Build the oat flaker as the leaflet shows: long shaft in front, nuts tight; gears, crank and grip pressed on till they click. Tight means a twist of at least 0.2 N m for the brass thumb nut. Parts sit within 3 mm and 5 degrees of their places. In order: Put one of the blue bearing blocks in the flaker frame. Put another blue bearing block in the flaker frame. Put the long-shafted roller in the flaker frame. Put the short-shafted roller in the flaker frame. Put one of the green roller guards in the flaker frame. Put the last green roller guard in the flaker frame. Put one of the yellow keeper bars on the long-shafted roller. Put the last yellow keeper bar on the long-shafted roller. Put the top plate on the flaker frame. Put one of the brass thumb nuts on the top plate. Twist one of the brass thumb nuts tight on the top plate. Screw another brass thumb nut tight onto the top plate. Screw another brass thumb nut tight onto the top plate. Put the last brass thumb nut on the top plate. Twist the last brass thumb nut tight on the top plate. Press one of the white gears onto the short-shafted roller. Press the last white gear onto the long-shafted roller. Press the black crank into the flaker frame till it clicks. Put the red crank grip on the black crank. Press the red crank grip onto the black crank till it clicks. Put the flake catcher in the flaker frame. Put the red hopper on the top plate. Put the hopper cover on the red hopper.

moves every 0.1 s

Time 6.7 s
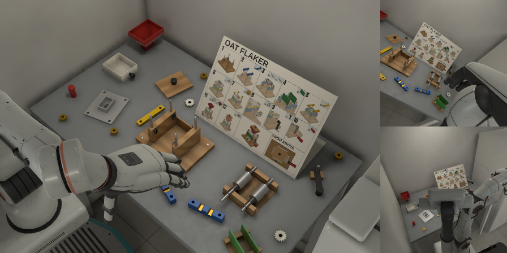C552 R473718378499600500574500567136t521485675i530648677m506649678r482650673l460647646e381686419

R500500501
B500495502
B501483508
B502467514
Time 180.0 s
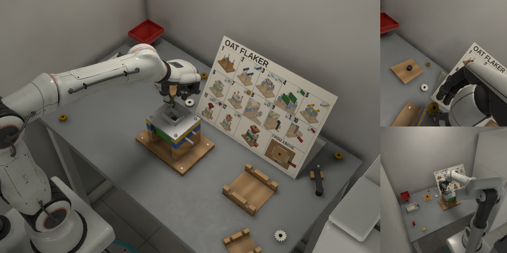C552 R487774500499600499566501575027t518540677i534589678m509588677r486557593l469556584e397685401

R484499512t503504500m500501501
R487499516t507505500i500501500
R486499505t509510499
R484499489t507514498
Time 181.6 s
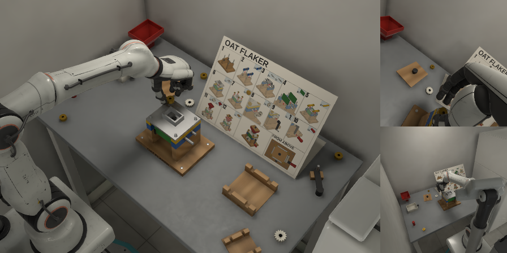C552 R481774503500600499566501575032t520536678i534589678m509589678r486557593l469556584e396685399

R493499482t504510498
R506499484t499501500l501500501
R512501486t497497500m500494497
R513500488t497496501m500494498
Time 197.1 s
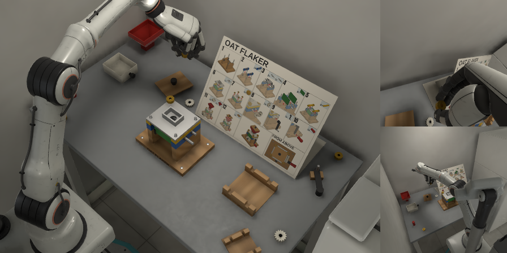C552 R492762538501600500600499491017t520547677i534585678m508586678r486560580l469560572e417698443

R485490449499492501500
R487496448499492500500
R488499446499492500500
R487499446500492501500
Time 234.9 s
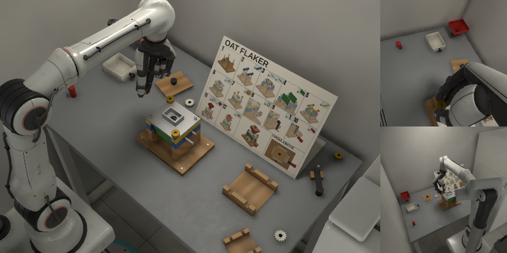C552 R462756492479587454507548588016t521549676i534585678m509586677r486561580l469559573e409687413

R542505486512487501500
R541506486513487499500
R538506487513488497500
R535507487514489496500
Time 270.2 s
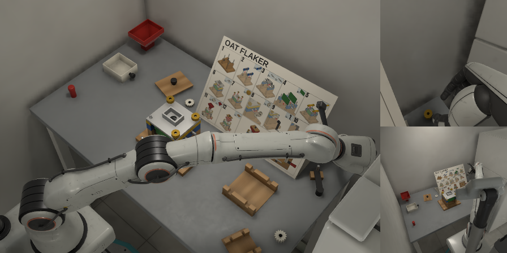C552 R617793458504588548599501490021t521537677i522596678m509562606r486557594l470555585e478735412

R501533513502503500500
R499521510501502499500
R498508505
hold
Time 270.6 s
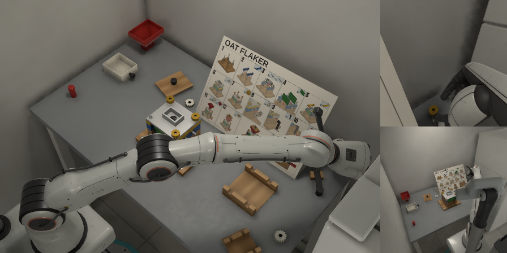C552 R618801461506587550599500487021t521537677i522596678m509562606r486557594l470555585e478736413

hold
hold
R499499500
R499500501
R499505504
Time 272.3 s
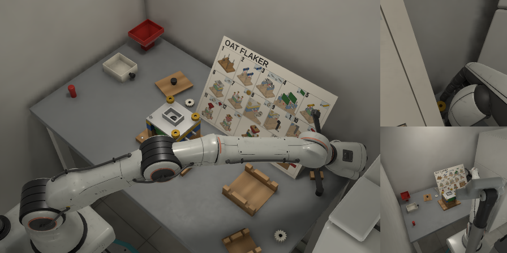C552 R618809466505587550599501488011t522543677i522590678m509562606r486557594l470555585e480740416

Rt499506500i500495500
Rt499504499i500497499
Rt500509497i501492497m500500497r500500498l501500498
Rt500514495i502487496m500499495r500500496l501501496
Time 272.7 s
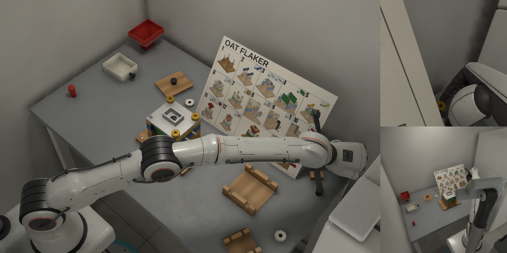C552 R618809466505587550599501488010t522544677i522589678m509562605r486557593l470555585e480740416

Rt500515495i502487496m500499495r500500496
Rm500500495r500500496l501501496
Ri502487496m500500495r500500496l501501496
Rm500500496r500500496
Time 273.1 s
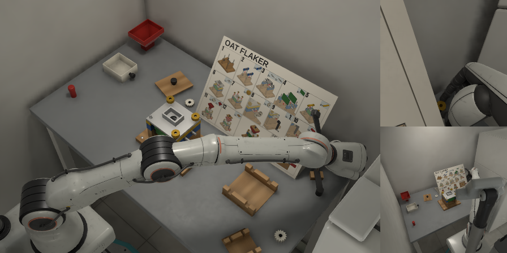C552 R618809466505587550599501488008t523545676i522588678m509562598r486557588l470557579e480740416

Rm500500496r500501496l500501497
Rm500500496r500501496l500500497
Rm500500496r499501496l500501497
R499499500500500500500m500500496r499501496l500501497
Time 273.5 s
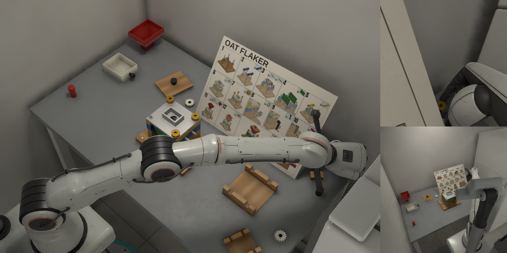C552 R618809466505587550599501488008t523545676i522588678m509562593r486558582l470558575e480740416

hold
Rt500512497i502489497m500501497r500502498l500501498
R498497500t499506499i501494499m500502498
R497488499m500502499r500502500
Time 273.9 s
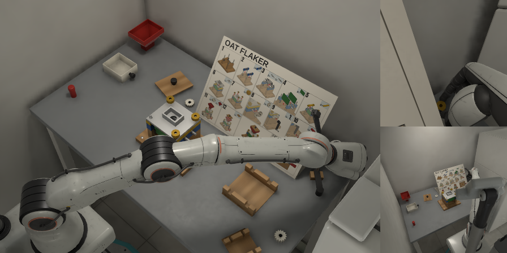C552 R618809466505587550599501488010t522545677i522589678m509563589r486560580l469559572e480740416

R495476496500498500500m500501501l501500501
R488466486500493500500t501508498
R480463475500489500500
R475460470500486500500t501509498i501491498
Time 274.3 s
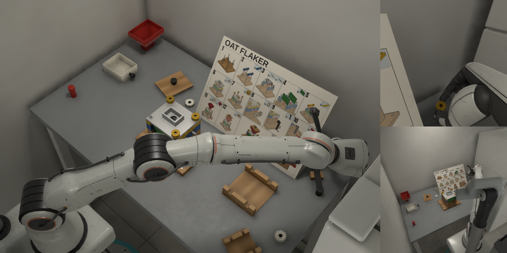C552 R614797460501587550600501497010t521545677i522589678m510564590r486561581l469559573e477733412

R473459469500485500500t501510497i501489497m500500499l500500499
R473461470500485500500t501511497i501488496r499501499
R470462472500484501500t502512497i502487496
R464465477500484501500t501514496i502486496
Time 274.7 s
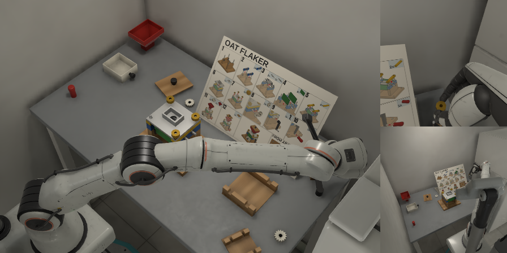C552 R602781447491587548598500518009t522545677i522588678m510564589r485561580l469559572e472724403

R458471483500483501500t501514496r500500499
R452479492500483501500
R448487500500484502500
R444491505500484502500
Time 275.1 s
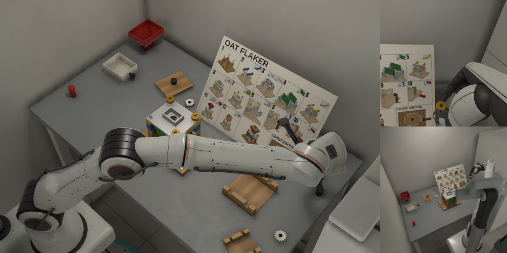C552 R579771443479587544590500543009t522546677i522588678m510564589r486561579l469559572e462712400

R444494506500484501500
R445494507500484501500
R446494508500484502500
R445495509500484502500
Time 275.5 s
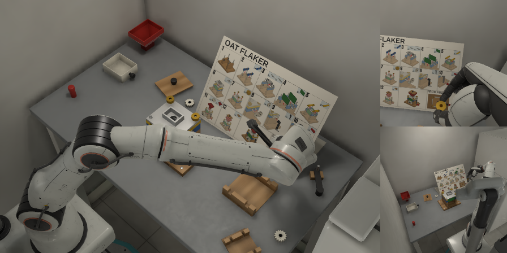C552 R555769445470587539579500561009t522546677i522588678m510564589r486561579l469559572e450701400

R445495509500485502500
R444494508500485502500
R444494508500484502500
R445495508500484502500
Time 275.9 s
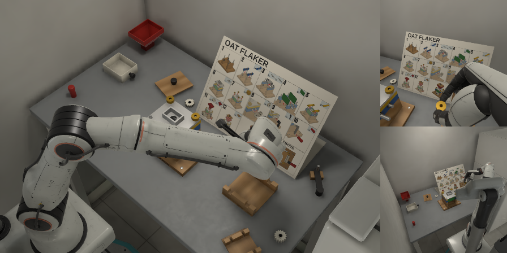C552 R532767448462587532564500577009t522546677i522588678m510564589r486561579l469559572e438694401

R445495509500484502500
R445495509500485501500
R444495508500485501500
R444495508500484502500
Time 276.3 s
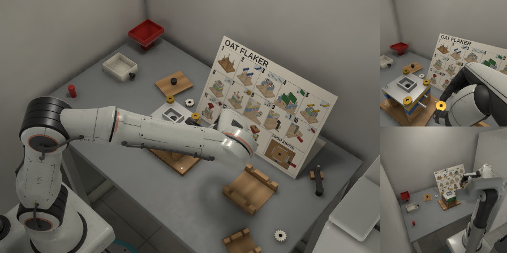C552 R511766451458587524549500587009t522546677i522588678m510564589r486561579l469559572e424689402

R445495509499484502500
R446494514499484502500
R449493520500484502500
R453492530500483502500
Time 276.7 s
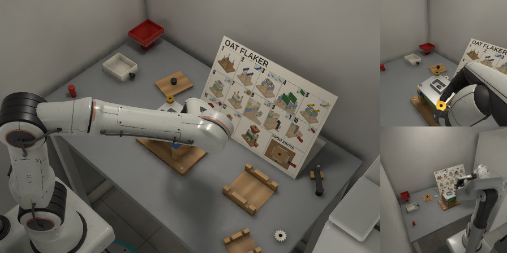C552 R485763457452587512525501597009t522546677i522588678m510564589r486561579l469559572e412686403

R460491538500483502500
R467490545500484501500
R473492548500485501500
R478499545501487501500
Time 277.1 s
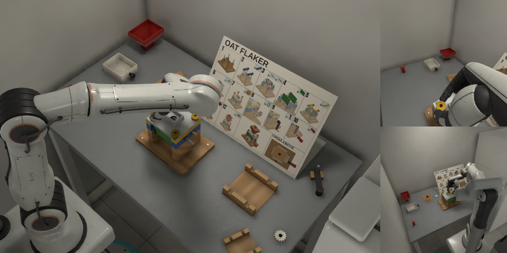C552 R472760475451587499502502600009t522546677i522588678m510564589r486561579l469559572e411686406

R481509539501490501500
R488519523501494501500
R495523508
R499516500
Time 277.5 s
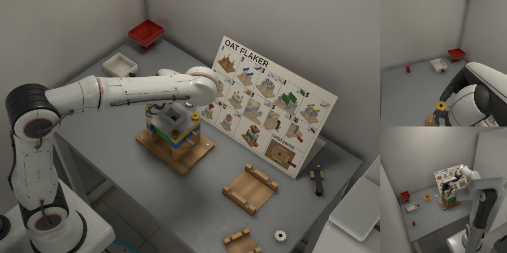C552 R467768483450586495494502600009t522546677i522588678m510564589r486561579l469559572e415687410

R500505499
R500500499
Rt501509498i502490497
Rt501506499i501494499
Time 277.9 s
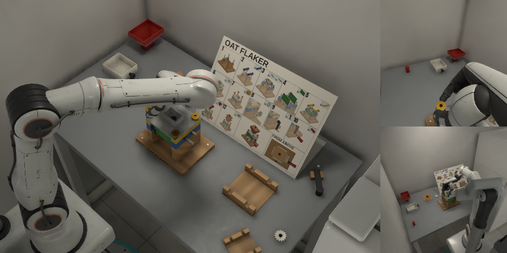C552 R467768483450587496494501600010t522545677i522588678m510564589r486561579l469559572e416687410

Rm500500501r500500501l501500501
R500500499
R500503499i501493498m500500502l501499501
R500505498
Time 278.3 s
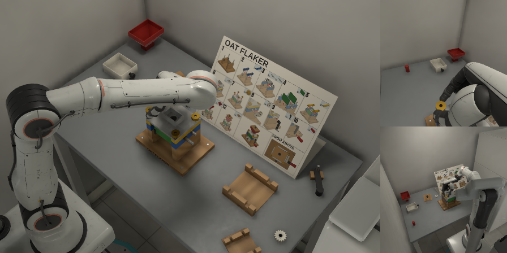C552 R468769483450587496494501600010t522545677i522589679m510564590r486561581l469559573e416687410

R500505498
R500505498501500500500
R500505499
R500505499
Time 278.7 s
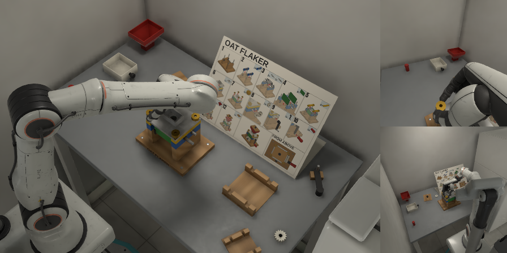C552 R468772483450587497494500600010t522545677i522589678m510564591r486561581l469559573e416687410

R499505499
R499505499
R499505500
R500499499t500508498i501492498r500500501l501500501
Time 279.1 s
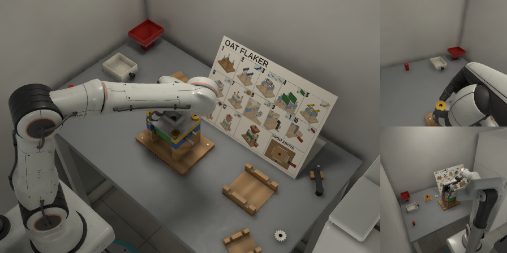C552 R468773483450587497494500600010t523545677i522588678m510564591r486561581l469559573e417687410

Rm500500499r500500499l500501500
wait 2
Rm500500499l501500499
hold
R500499500t500507498i501493498l500500499
Rt500503499i500497499l500500501
Rt500499500i500501500m500500501l500500501
Rt500499500
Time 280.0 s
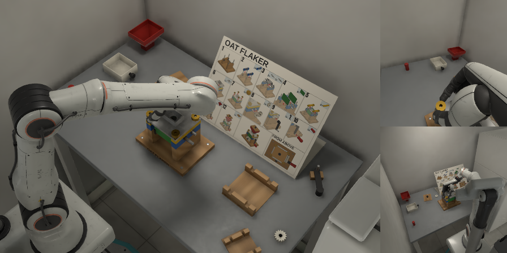C552 R468773483450587497494500600011t522544677i522589678m510564590r486561580l468559573e417687410

Rt500499500i500502500
Rt500498500i500502500
Rt500495500i500505500r500500501
Rt500493500i500505500m500497505r500498506l500499502
Rt499495500i499504500m500497507r500498505l502496505
Rm499498510r500498509l502497508
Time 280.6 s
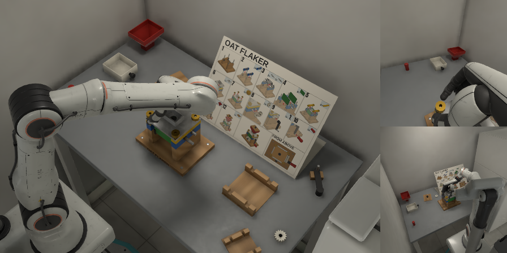C552 R468773483450587497494500600020t522537677i522596678m510561595r486559585l469558575e417687410

Rm499500504
Rm499500503r500499507l500500505
Rt500501500m500500503r500500503
Rr500499502l500500502
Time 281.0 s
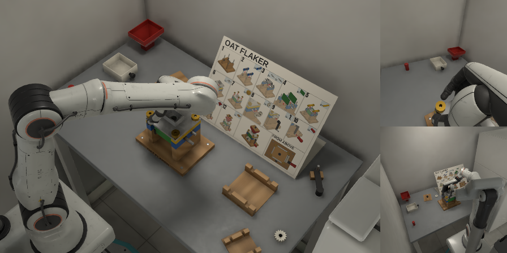C552 R468773483450587497494500600021t522536677i521597678m509560600r486558593l469556583e417687410

Rm500500503l501500502
Rm500501503
R501492499
R503483499
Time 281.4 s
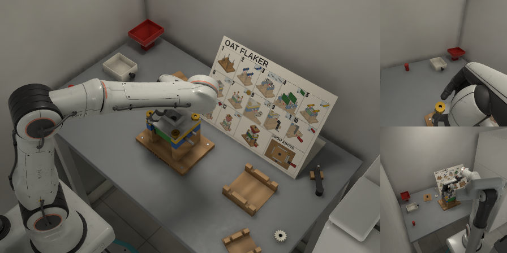C552 R468771483450587497494500600020t522537677i521597678m509561604r486557593l470556585e417687410

R503485499m500501502
hold
R500499500
hold
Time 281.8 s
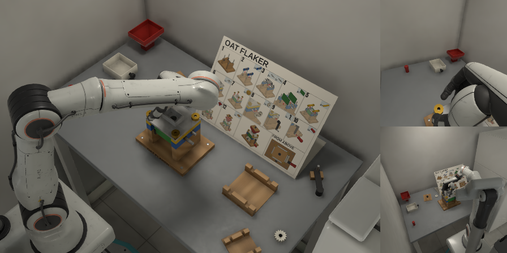C552 R469768483450587497494500600021t522537677i521597678m509561606r486557593l470556585e416687410

hold
Rt500496500i500505501m499500503
Rt499482502i502519503m499500521
Rt499464502i506535502m497523553
Rt500457499i511542498m497566565
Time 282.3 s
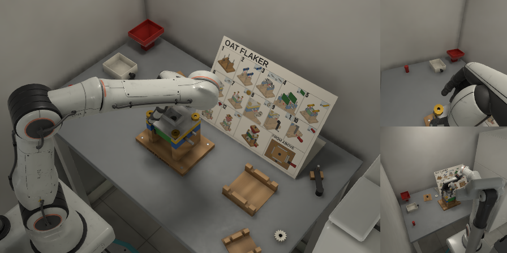C552 R469768483450587497494500600039t521526679i523611681m508560621r486557593l470556585e417687410

Rt501466495i509531495m501582545
Rt501483496i506515496m503555517
Rt500494498m503529500
Rm501510499
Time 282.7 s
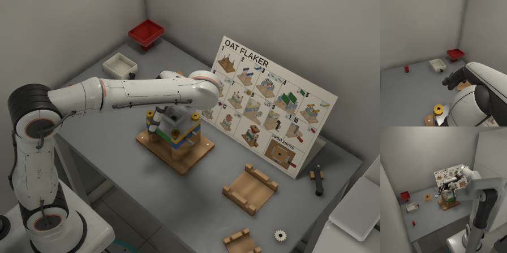C552 R469768483450587497494500600136t522485676i533643679m509643679r486557593l470556585e417687410

hold
hold
R499499499501497498500t500510501i501500499m500495500
R498498500502494496500t500515501i501494499m500489500
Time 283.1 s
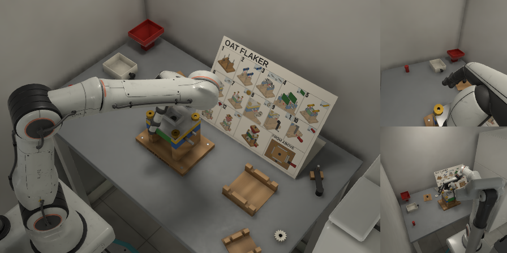C552 R469768483450587497494500600136t521485675i533643679m509648678r486557593l470556585e416687410

R497496500503490494500t500516501i501494499m500488500
R497495500504487492500t500514500m500488500
R496495500504485491500t500514500i500493499m500488500
R496496500504485491500t500514500i500490499m500488500
